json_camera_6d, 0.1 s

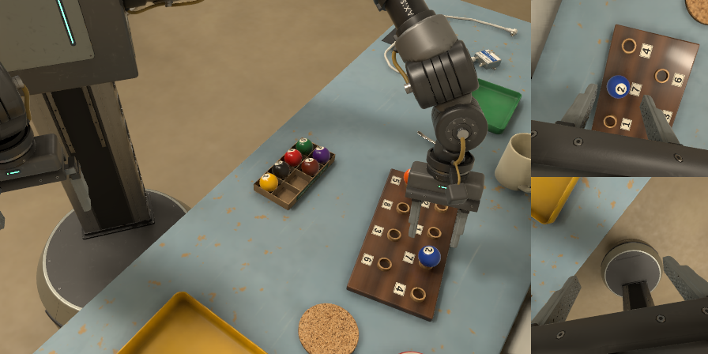R -324 47 707, 0 67 75, -96 20 -19, 110. L 287 97 829, 0 86 50, -92 -20 35, 58. Camera 1554, 0 -67 -75
{"right": {"position": [-0.324, 0.047, 0.707], "rotation": [0.277, 0.717, -0.640, -0.961, 0.204, -0.187], "gripper": 0.110}, "left": {"position": [0.287, 0.097, 0.829], "rotation": [-0.403, 0.461, -0.790, -0.915, -0.201, 0.349], "gripper": 0.058}}

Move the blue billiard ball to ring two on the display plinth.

{"right": {"position": [-0.324, 0.048, 0.707], "rotation": [0.277, 0.717, -0.640, -0.961, 0.205, -0.187], "gripper": 0.110}, "left": {"position": [0.288, 0.100, 0.832], "rotation": [-0.403, 0.460, -0.791, -0.915, -0.200, 0.350], "gripper": 0.058}}
